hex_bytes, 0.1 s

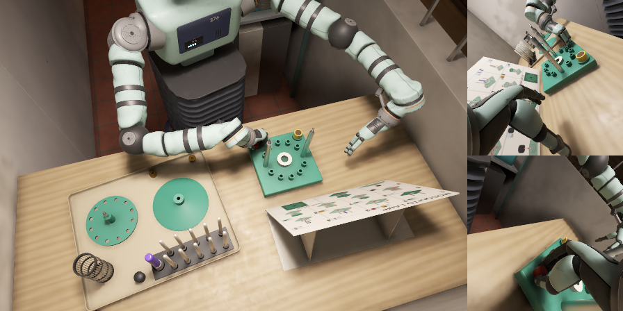R 71 957 539, 0 100 0, 87 0 49, 9, tips 11 27 103, 17 51 104, 4 47 104. L 395 899 515, 0 100 0, 80 0 60, 81, tips 13 10 103, 18 -89 104, 3 -90 105. Base. Camera 1000, 0 89 46, 100 1 0

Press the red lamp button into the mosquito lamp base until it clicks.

7FE8017D5800800800FF38008008008008008008008008007FD801804800800800000800800800800800800800800800800800800
